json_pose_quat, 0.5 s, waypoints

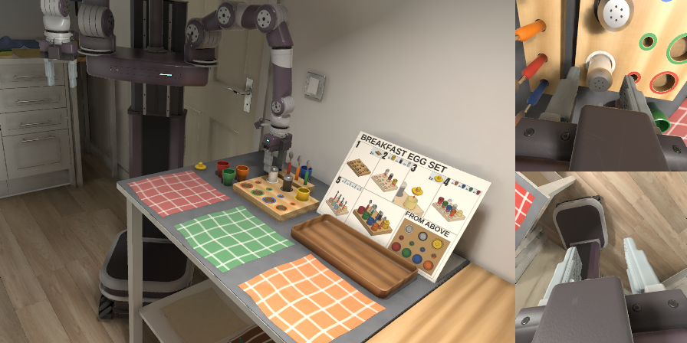R 327 -221 1116, 0 1 -100, 0 -100 -1, 55. L 317 476 883, 0 0 -100, 61 -79 0, 52. Base. Camera 1655 275 1474, -90 10 -42, 6 99 11
{"right": {"position": [0.327, -0.221, 1.116], "rotation": [0.003, -1.000, -0.001, 0.001], "gripper": 0.055}, "left": {"position": [0.317, 0.476, 0.883], "rotation": [0.001, -0.947, -0.323, 0.002], "gripper": 0.052}, "base": [0.000, 0.000, 0.000]}

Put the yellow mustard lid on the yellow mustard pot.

{"right": {"rotation": [0.004, -1.000, -0.001, 0.001]}, "left": {"position": [0.306, 0.449, 0.908], "rotation": [0.001, -0.949, -0.317, 0.002]}}
